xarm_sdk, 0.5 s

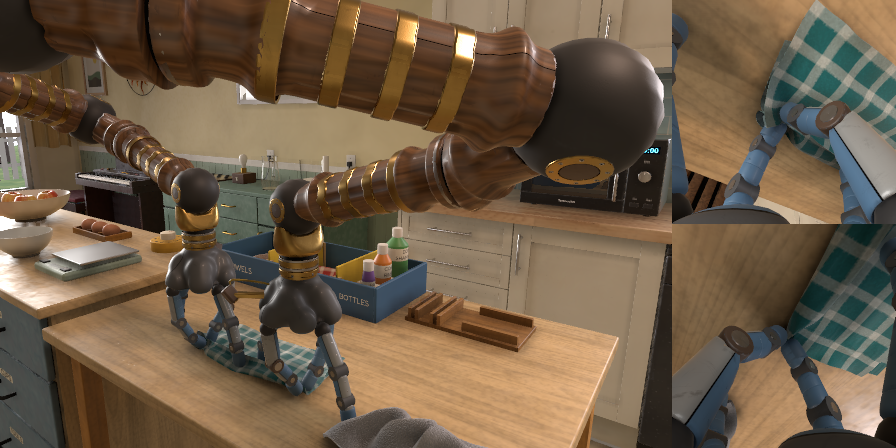R 444 -207 20, 0 0 -100, 97 -23 0, 0, tips 0 -9 180, 116 0 177, 0 10 180, -116 0 177. L 451 43 19, 0 0 -100, 99 -15 0, 0, tips 0 8 178, 116 0 177, -1 -11 178, -115 0 177. Base. Camera -70 -678 437, 77 60 -23, 61 -79 0
right.set_servo_cartesian([443.7, -207.5, 20.1, 179.9, 0.1, 76.8])
right.set_gripper_position(0)
right.move_thumb(0.0, -9.2, 179.6)
right.move_index(115.7, -0.1, 176.8)
right.move_middle(-0.3, 9.7, 179.5)
right.move_ring(-115.8, -0.2, 177.0)
left.set_servo_cartesian([451.1, 43.2, 18.6, -179.9, 0.2, 81.5])
left.set_gripper_position(0)
left.move_thumb(0.0, 8.2, 178.4)
left.move_index(115.8, 0.2, 176.7)
left.move_middle(-0.9, -10.7, 178.2)
left.move_ring(-115.4, -0.2, 176.9)
base.move(0.0, 0.0, 0.0)

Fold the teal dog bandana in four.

right.set_servo_cartesian([443.8, -207.5, 18.1, 180.0, 0.1, 76.8])
right.set_gripper_position(66)
right.move_thumb(0.0, -18.2, 179.6)
right.move_index(115.8, -0.1, 176.7)
right.move_middle(-0.3, 16.6, 180.5)
right.move_ring(-115.7, -0.2, 177.1)
left.set_servo_cartesian([451.2, 43.3, 17.6, -179.9, 0.2, 81.5])
left.move_thumb(0.0, -18.4, 159.5)
left.move_index(115.8, 0.2, 176.9)
left.move_middle(0.3, 25.5, 149.3)
left.move_ring(-115.6, -0.2, 177.3)
base.move(0.0, 0.1, 0.0)
